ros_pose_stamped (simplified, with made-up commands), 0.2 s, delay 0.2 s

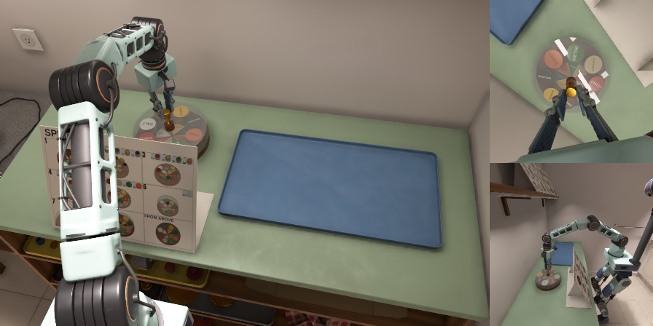R 676 159 148, 5 7 -100, -88 48 -1, 25. Base. Camera -153 -319 1043, 59 18 -79, 22 -97 -6
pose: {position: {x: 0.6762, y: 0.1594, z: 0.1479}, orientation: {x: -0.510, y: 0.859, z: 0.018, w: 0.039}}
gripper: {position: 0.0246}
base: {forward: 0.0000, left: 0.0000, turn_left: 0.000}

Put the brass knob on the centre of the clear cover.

pose: {position: {x: 0.6755, y: 0.1596, z: 0.1334}, orientation: {x: -0.510, y: 0.859, z: 0.018, w: 0.039}}
gripper: {position: 0.0000}
base: {forward: 0.0000, left: -0.0002, turn_left: 0.000}
